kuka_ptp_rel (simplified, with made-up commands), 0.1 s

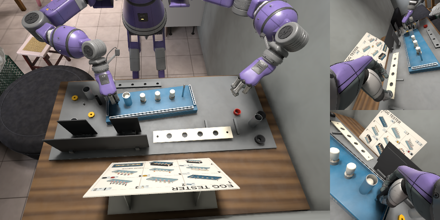R joints 102 52 -80 117 51 -69 55, 524 -133 107, -1 0 -100, 97 25 -1, 8, tips 15 35 124, 24 58 125, 6 57 125, -10 41 59. L joints 124 56 -85 54 119 -81 -60, 592 376 234, 0 0 -100, -52 85 0, 34, tips 15 -22 125, 23 -72 126, 6 -71 125, -10 -40 66. Torso joints 411. Base. Camera 989 58 797, -49 4 -87, 6 100 1

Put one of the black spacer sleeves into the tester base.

R: PTP_REL {A1 -0.04, A2 -0.02, A3 -0.02, A4 -0.13, A5 -0.02, A6 0.09, A7 -0.07}
R: GRIP(0.0)
R: SET_thumb({thumb_x -0.3, thumb_y -2.2, thumb_z 0.9})
L: GRIP(33.7)
